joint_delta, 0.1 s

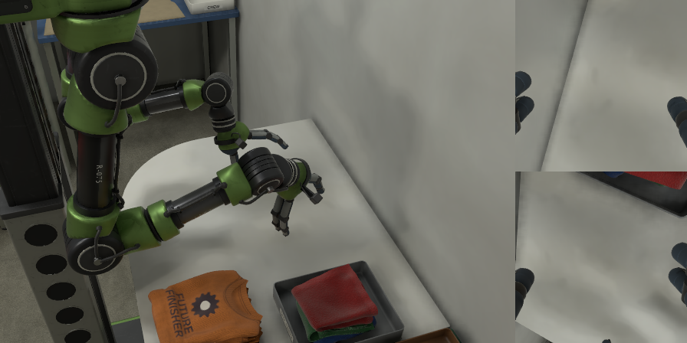R joints -4 -20 128 23 -54 153, 444 -146 239, 27 13 -95, -85 -43 -30, 118, tips 0 -68 145, 12 67 147, -12 67 147. L joints -17 -19 123 19 -95 18, 427 69 211, 68 -28 -68, -73 -21 -64, 117, tips 0 67 145, 12 -66 146, -12 -66 146. Torso joints 768. Base. Camera 62 -1002 1152, 23 72 -65, 95 -30 0

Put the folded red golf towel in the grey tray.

R436516489487510512508t500495500i500505500m500505500 L570459522477538445509t500506500i500494500m500494500 B500500500
